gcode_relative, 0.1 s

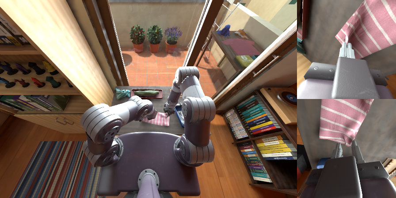R 382 -171 70, 0 0 -100, 94 35 0, 30. L 386 10 51, 39 16 -91, -84 -35 -42, 2. Base. Head 0 57. Camera 13 -1 892, 54 0 -84, 0 -100 0

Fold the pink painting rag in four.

T2 G91 G1 X-0.4 Y-0.5 Z-1.9 A0.6 B-1.3 C0.0 S3.1
